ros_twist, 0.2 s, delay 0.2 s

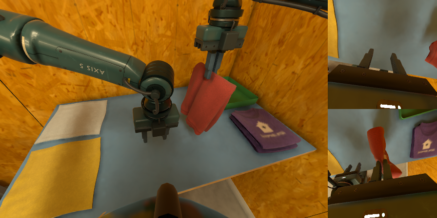R 471 -128 1081, -1 0 -100, 27 -96 0, 7. L 360 35 922, 12 8 -99, 25 -97 -5, 49. Base. Camera 114 2 1247, 76 2 -65, 2 -100 0

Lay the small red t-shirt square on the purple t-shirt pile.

right_twist: {linear: {x: 0.028, y: -0.091, z: -0.001}, angular: {x: 0.01, y: 0.00, z: 0.53}}
right_gripper: {position: 0.005}
left_twist: {linear: {x: 0.000, y: 0.000, z: 0.000}, angular: {x: 0.00, y: 0.00, z: 0.00}}
left_gripper: {position: 0.049}
cmd_vel: {linear: {x: 0.000, y: 0.000}, angular: {z: 0.00}}
